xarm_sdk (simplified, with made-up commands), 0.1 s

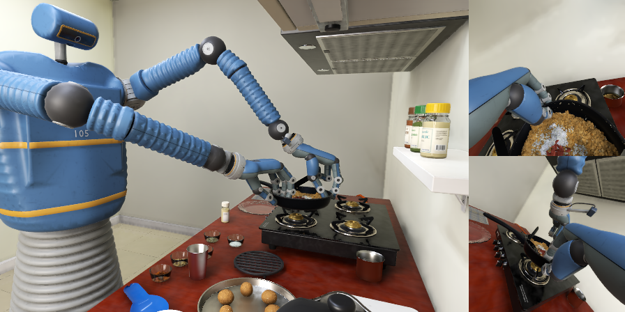R 733 398 194, 24 45 -86, 39 77 51, 0, tips 26 64 197, 36 87 200, 7 89 199, -21 99 193. L 873 565 199, 22 -1 -98, -78 -60 -17, 0, tips 27 -65 196, 41 -89 199, 10 -88 198, -19 -69 90. Camera 1216 -583 486, -56 82 -13, 83 56 2
right.set_servo_cartesian([733.4, 397.6, 194.4, 149.3, 0.4, 152.6])
right.set_gripper_position(0)
right.move_thumb(26.3, 63.5, 197.0)
right.move_index(35.6, 87.0, 200.1)
right.move_middle(7.3, 88.7, 198.6)
right.move_ring(-21.4, 99.4, 193.1)
left.set_servo_cartesian([872.5, 565.2, 199.1, -170.1, -8.0, -53.7])
left.set_gripper_position(0)
left.move_thumb(27.2, -64.6, 196.4)
left.move_index(40.8, -89.2, 199.1)
left.move_middle(10.1, -87.8, 198.2)
left.move_ring(-18.5, -68.9, 90.4)

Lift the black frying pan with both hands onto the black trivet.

right.set_servo_cartesian([733.2, 397.4, 195.8, 149.1, -0.1, 152.4])
right.move_thumb(30.8, 93.5, 185.0)
right.move_index(35.4, 65.3, 191.2)
right.move_middle(8.1, 81.5, 195.2)
right.move_ring(-21.1, 96.3, 192.1)
left.set_servo_cartesian([872.8, 565.6, 199.6, -169.8, -7.9, -53.7])
left.move_thumb(30.7, -93.4, 184.5)
left.move_index(38.5, -74.6, 193.6)
left.move_middle(9.8, -76.4, 192.3)
left.move_ring(-18.5, -68.8, 91.0)
